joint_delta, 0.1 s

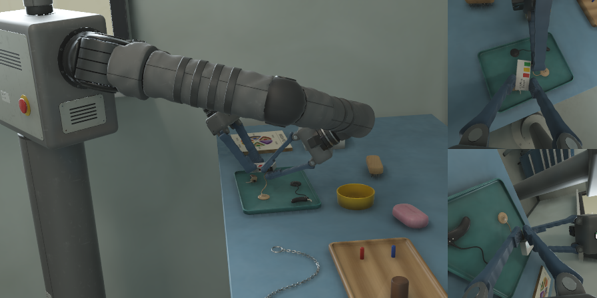R joints 70 56 -92 72 -87 122 -65, 420 -313 60, -57 62 -54, -25 50 83, 3. L joints 75 0 -96 98 -146 69 22, 425 -251 64, 23 -52 -82, -91 -41 1, 31. Camera -565 -1353 640, 59 73 -34, 76 -65 -6

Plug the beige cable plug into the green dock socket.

R502499500498499502500505 L500500500500503499497469
